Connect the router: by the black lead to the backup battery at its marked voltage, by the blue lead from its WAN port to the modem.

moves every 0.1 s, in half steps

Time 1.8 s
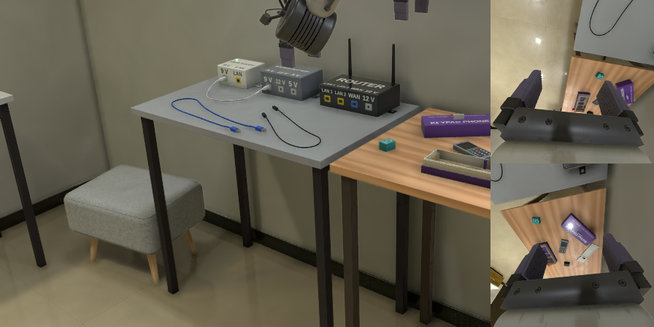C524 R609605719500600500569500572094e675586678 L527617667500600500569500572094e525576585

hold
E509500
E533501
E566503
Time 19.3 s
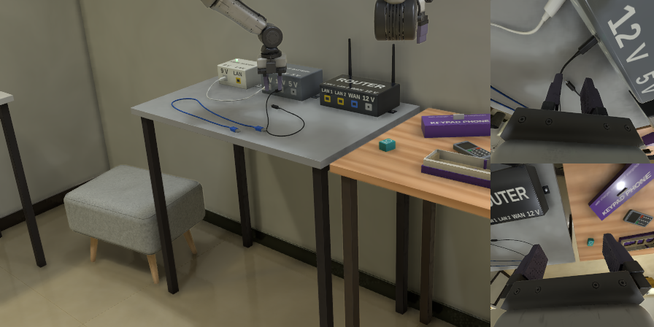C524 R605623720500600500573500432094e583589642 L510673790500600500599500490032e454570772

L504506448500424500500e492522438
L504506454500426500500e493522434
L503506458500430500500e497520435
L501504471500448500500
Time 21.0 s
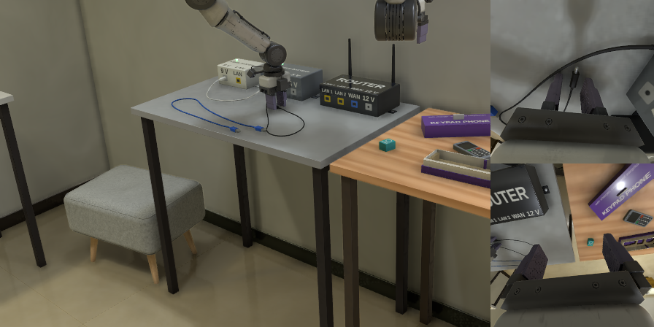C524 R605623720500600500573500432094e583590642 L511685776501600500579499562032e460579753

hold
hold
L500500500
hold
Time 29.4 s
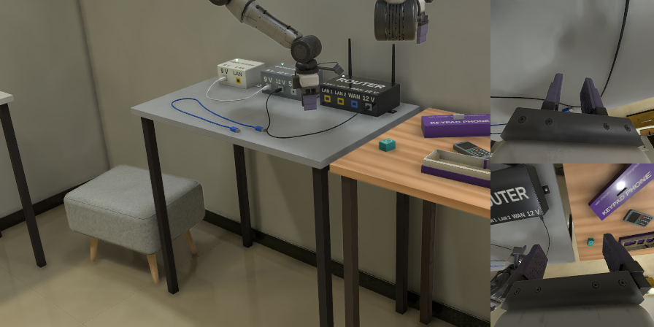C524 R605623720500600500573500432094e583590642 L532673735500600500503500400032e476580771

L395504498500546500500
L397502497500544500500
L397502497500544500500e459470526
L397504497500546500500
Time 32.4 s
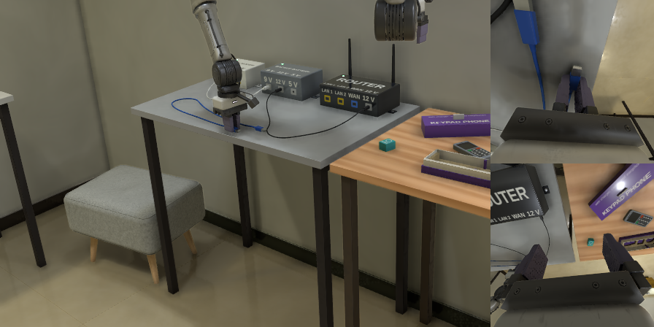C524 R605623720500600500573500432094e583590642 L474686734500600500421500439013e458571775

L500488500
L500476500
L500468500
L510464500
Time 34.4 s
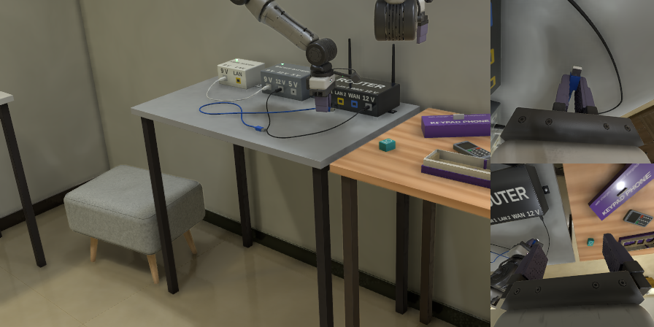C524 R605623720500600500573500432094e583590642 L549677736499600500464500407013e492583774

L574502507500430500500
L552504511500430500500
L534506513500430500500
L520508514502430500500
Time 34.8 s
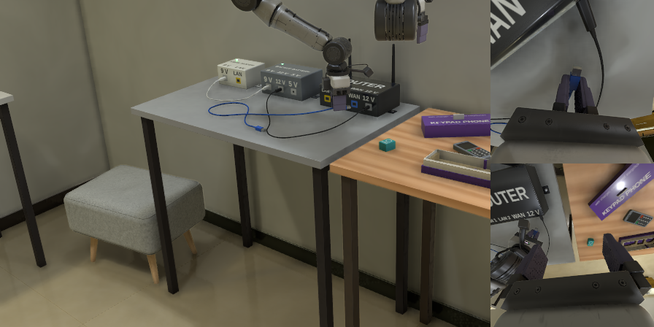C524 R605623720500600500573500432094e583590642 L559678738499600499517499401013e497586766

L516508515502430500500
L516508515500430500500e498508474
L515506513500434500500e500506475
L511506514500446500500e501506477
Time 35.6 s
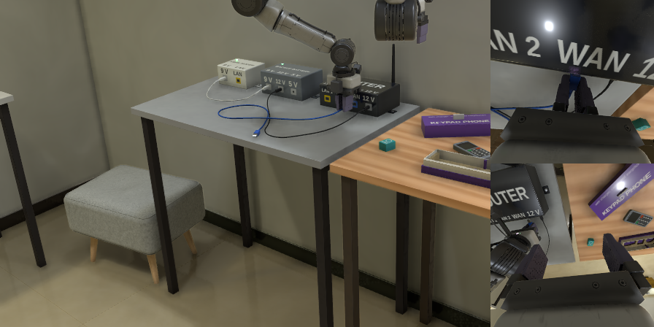C524 R605623720500600500573500432094e583590642 L563680743499600500572500431013e497588757

hold
L500500500
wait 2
L502500501
L505500503
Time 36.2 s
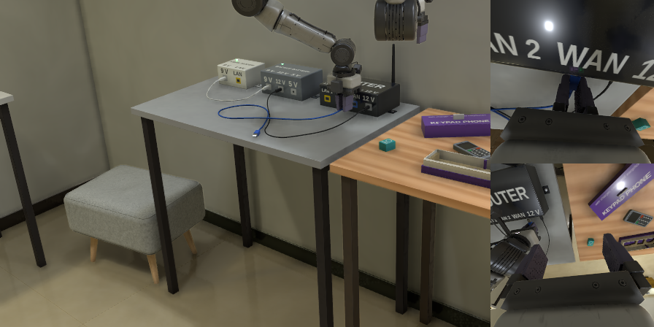C524 R605623720500600500573500432094e583590642 L564680743499600500572500431013e497588757

L507502504
L508502506
L508500508
L509500510
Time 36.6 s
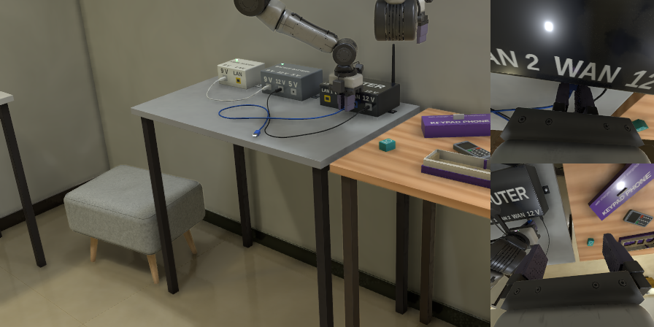C524 R605623720500600500573500432094e583590642 L565680744499600500572500431013e499588758

L509500510
L508500508500500498500
L511500510
L511500512501500498500
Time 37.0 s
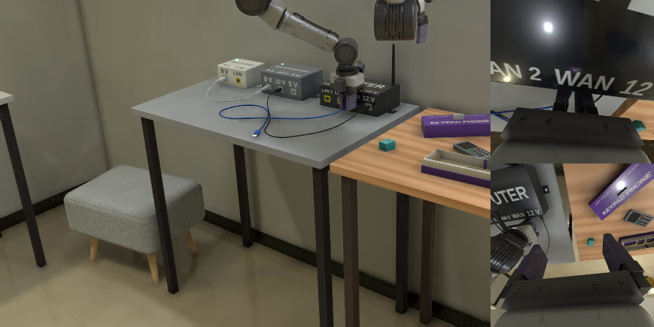C524 R605623720500600500573500432094e583590642 L567680746500600499572500431013e500588758

L516498515
L517498519
L517498519503500497500
L521496522
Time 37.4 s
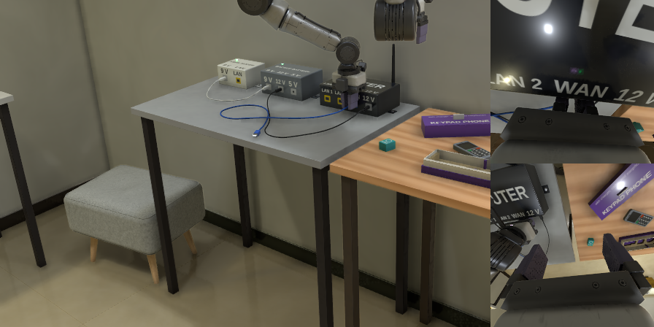C524 R605623720500600500573500432094e583590642 L568680748500600500572500431013e501588759

L521494522505500497500
L525494527505500495500
L527494527
hold
hold
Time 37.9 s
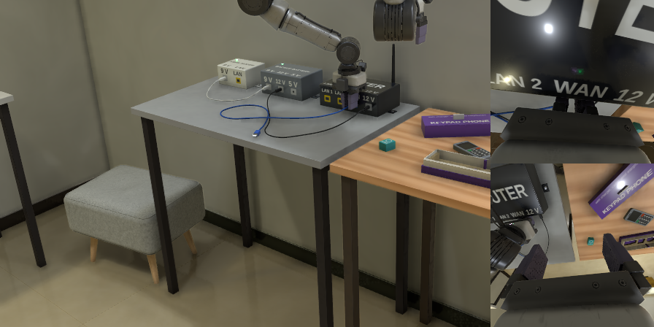C524 R604623719500600500573500432094e583590642 L568680748500600500572500431013e502588759

L520496522503500495500
L514496515503500497500
L508498508501500498500
L500500502500500500500
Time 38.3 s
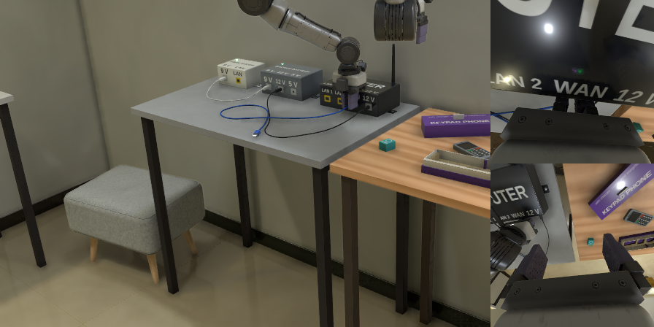C524 R605623720500600500573500432094e583590642 L568680748500600500573500431013e502588759

L498500499
L495502495
L495502495498500500500
hold
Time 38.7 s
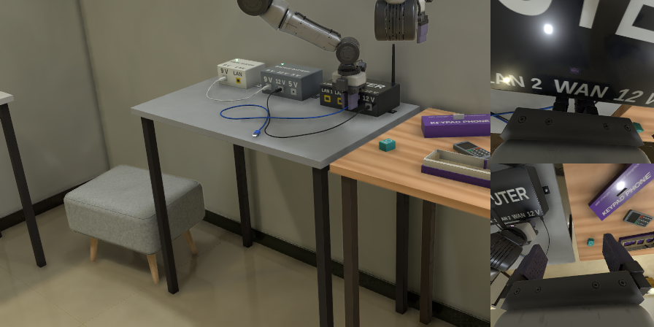C524 R605623720500600500573500432094e583590642 L568680748501600500572499431013e501588758

hold
L497502497500500502519
hold
L498500499
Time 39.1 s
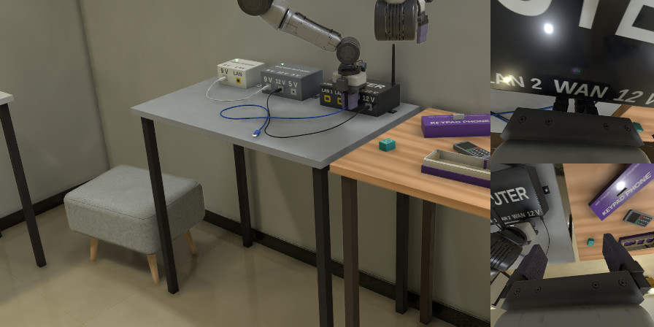C524 R605623720500600500573500432094e583590642 L568680748500600500572500431014e501588758

hold
L502500501
L502500501
L500496498
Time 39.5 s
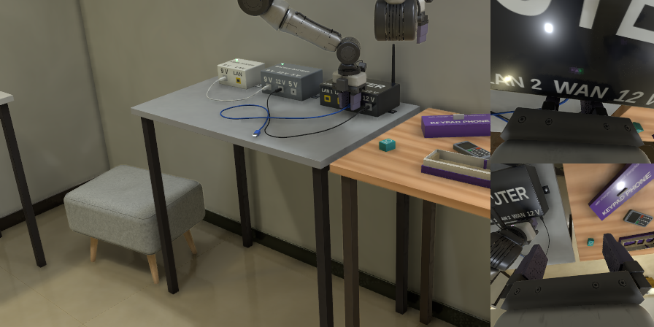C524 R605623720500600500573500432094e583590642 L568680748500600500572500431032e502588758

L495490497
L492484494500502500500
L489478490500508500500
L482474486500524500500
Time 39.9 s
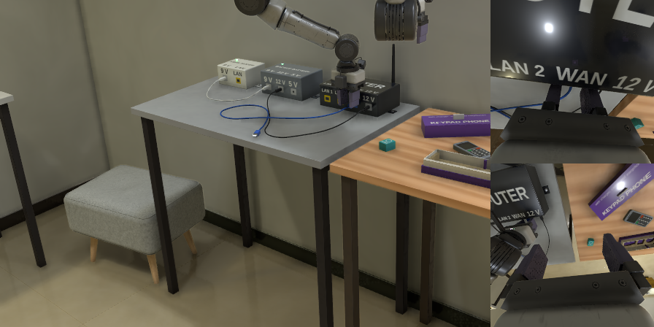C524 R605623720500600500573500432094e583590642 L567677746500600500571500429032e498588759

L472474484500542500500e472490531
L457480483500556500500e470486540
L446490482500566500500
L435498478500570500500
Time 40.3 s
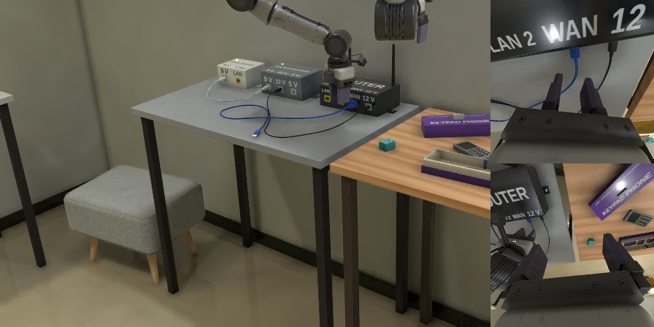C524 R605623720500600500573500432094e583590642 L558673742500600500538500408032e492585766

L431502477500572500500
L427502478500572500500
L427502478500572500500
L427504476500572500500e477482534
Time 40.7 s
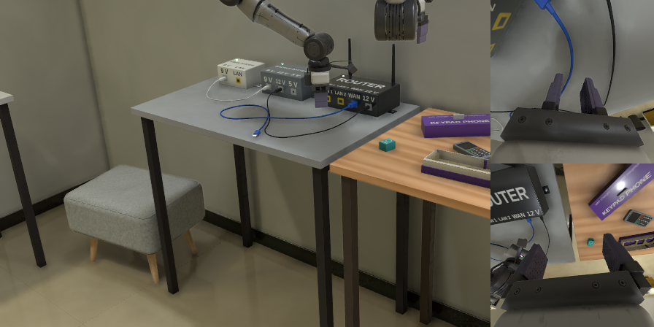C524 R605623720500600500573500432094e583590642 L543673738500600500485500401032e484582773

L427504476498570500500e483482531
L427502478498570500500e484482526
L427502478500572500500e485484522
L427504478500572500500e488488519
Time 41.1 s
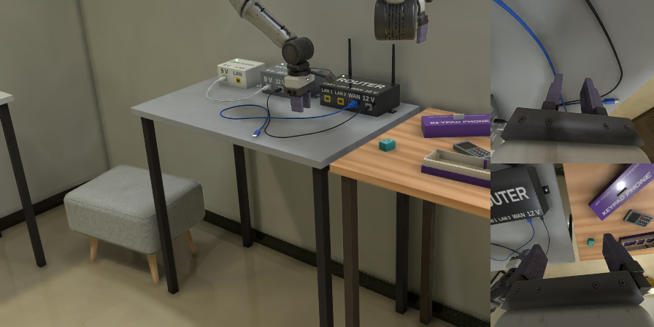C524 R605623720500600500573500432094e583589642 L527674732500600500436500423032e481578779

L427502478500570500500e490488517
L427502476500570500500e493490514
L427502476500570500500
L429504478500570500500
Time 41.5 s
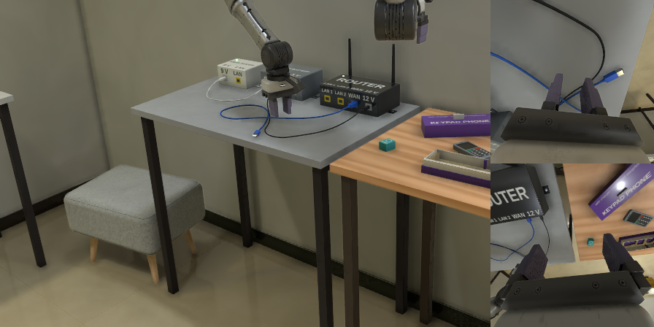C524 R605623720500600500573500432094e583589642 L511674728500600500406500466032e479576782

L429504478500570500500
L434502481500570500500
L445502484500564500500
L462502488500548500500
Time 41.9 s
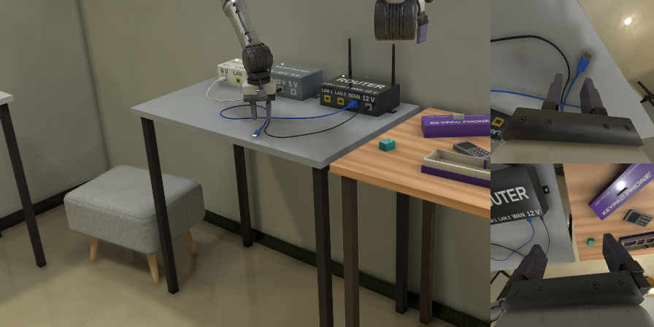C524 R605623720500600500573500432094e583589642 L497675723501600500401501517032e479575783

L477500491500530500500e491500496
L488500494500514500500e485500495
Le491500498
hold
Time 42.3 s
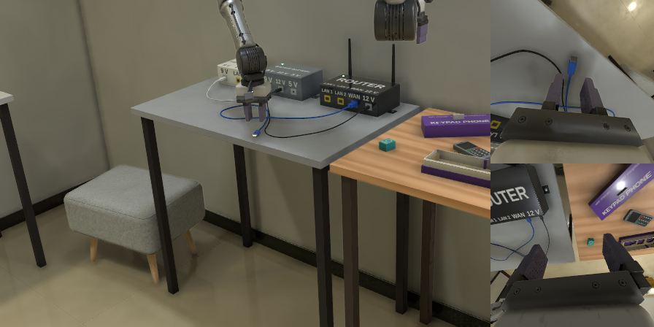C524 R605623720500600500573500432094e583590642 L494675722501600500405501531032e477576782

hold
L500504502
L500512502
L502522501
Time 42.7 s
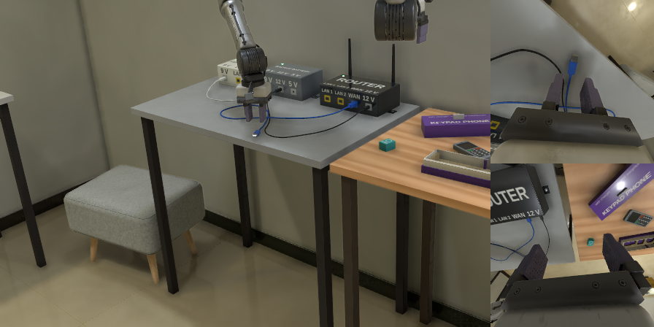C524 R605623720500600500573500432094e583590642 L494676722501600500405501530032e477576782

L502532500502498501500
L502536501
L502534501502500500468
L502524501
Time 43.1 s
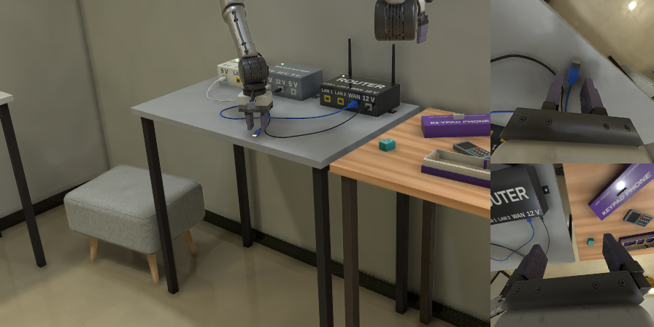C524 R605623720500600500573500432094e583590642 L495683723500600501405500530032e480579778

L500516500
L500508500500498500500
hold
hold
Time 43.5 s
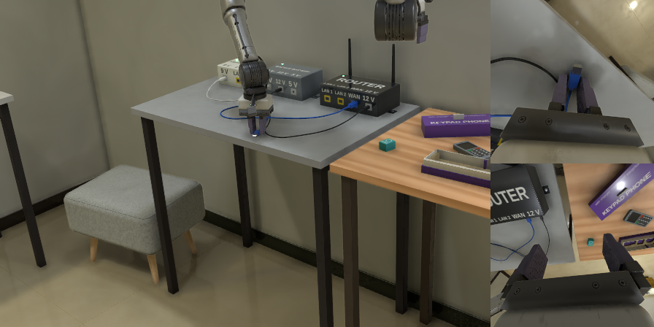C524 R605623720500600500573500432094e583590642 L495685723500600502404500529016e480580776

hold
hold
hold
L500492500
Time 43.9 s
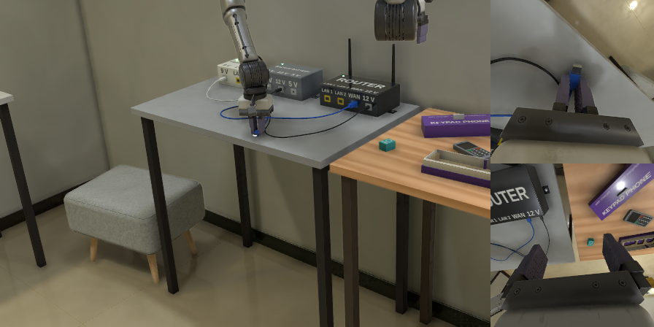C524 R605623720500600500573500432094e583590642 L495685723500600502404500529013e480580776

L500484500
L500470502500492500500
L499458502500482500500
L494450512500468500500
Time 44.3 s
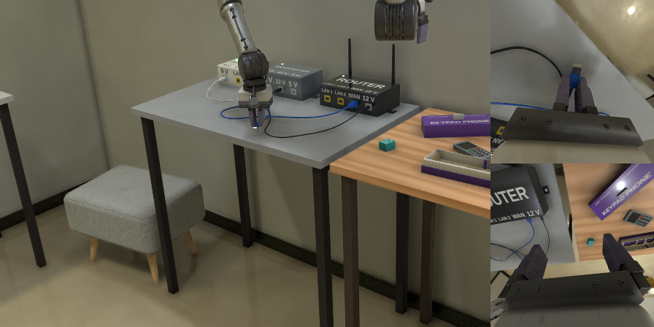C524 R605623720500600500573500432094e583590642 L495678723500600502402500520013e477577779

L489450523500456500500
L480456546500448500500
L472464566500446500500e446450539
L464472584500444500500e446442543
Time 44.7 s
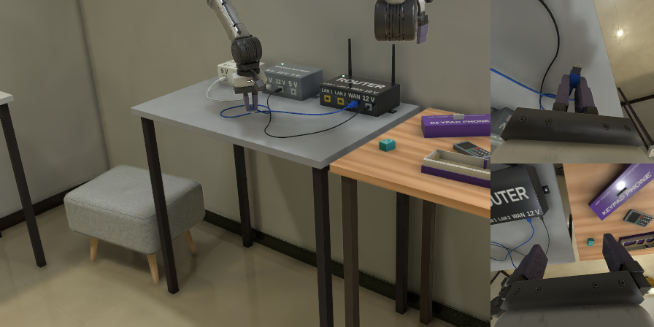C524 R605623720500600500573500432094e583590642 L491670732499600501401500487013e465568786

L460476593500444500500
L461482597500444500500
L464488599500444500500
L469496598500444500500
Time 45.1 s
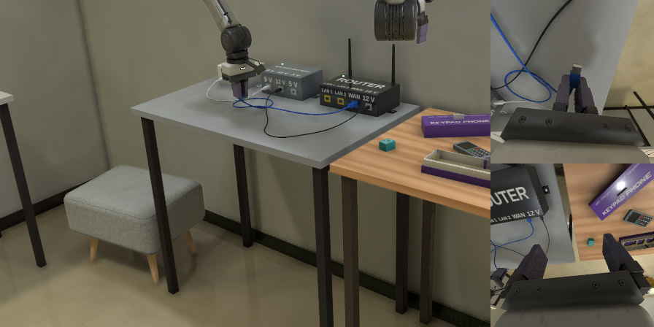C524 R605623720500600500573500432094e583590642 L482665755499600501418499443013e454555794

L474504599500444500500
L478510598500446502500
L478514600500446502500
L480516599500444500500
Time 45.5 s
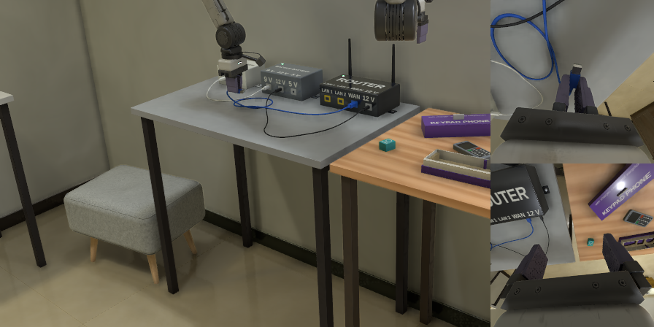C524 R605623720500600500573500432094e583590642 L477668776498600500448499414013e451548797

L478516600502444500500
L480516599500444500500
L480514599500446500500
L480514599500446502500e533496525
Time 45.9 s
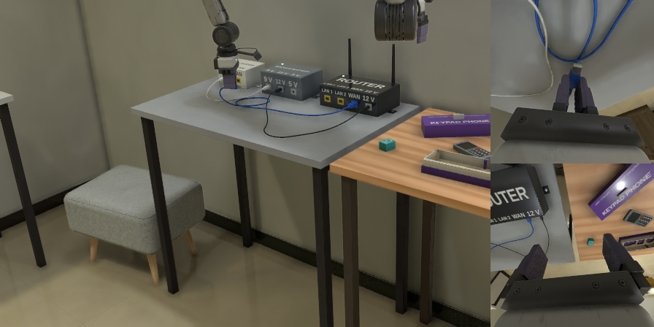C524 R605623720500600500573500432094e583590642 L472671798499600499488499401013e452546801

L480514591500448502500
L487512569500460500500
L492508543500476500500
L492504529500484500500
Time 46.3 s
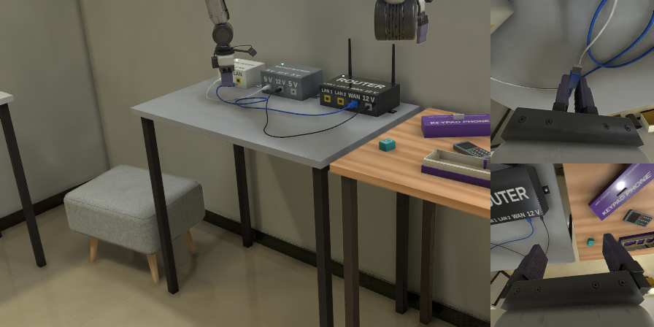C524 R605623720500600500573500432094e583589642 L469673811499600499513499401013e460546805

L495504524500484500500
L494504528500484502500
L493504530500484502500e530504514
L496504534500484500500e511508502
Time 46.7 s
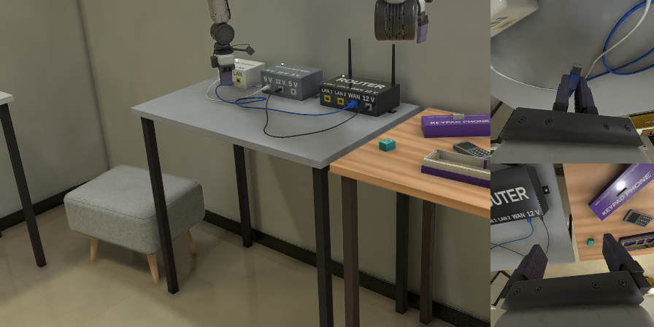C524 R605623720500600500573500432094e583589642 L468674817498600499525499403013e466546808

L492508545500472500500e487518480
L489512558500458500500
L493514557500450500500
L502516545500448500500
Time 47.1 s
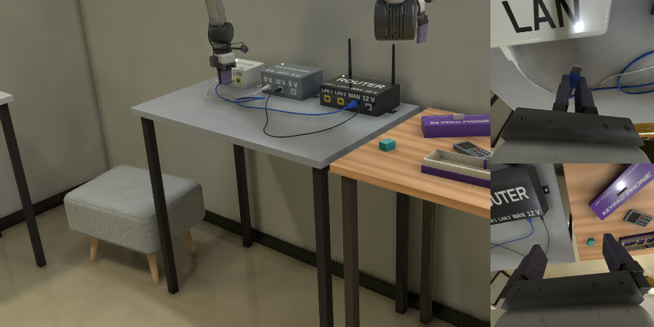C524 R605623720500600500573500432094e583590642 L467676827499600498550499413013e464552803

L509516531500454500500
L511514520500464500500
L509510512500478500500
L506506509500490502500
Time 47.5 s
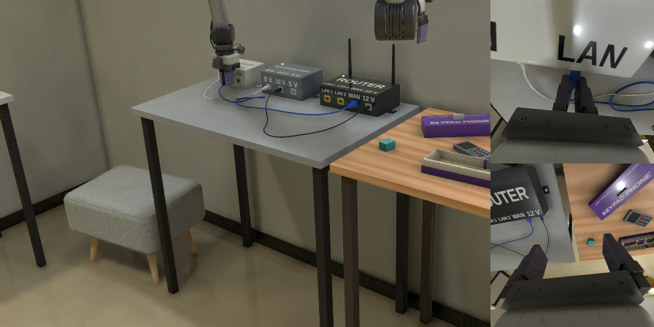C524 R605623720500600500573500432094e583590642 L469679832500600497572499430013e469558800

L503504503
L500502502502500500500
L500500500
L500500500500500500500
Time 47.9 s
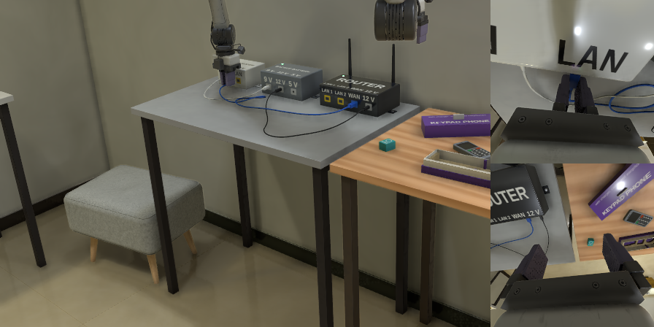C524 R605623720500600500573500432094e583590642 L469679833499600498572499431013e469559800

hold
hold
hold
L503500503
L505500505
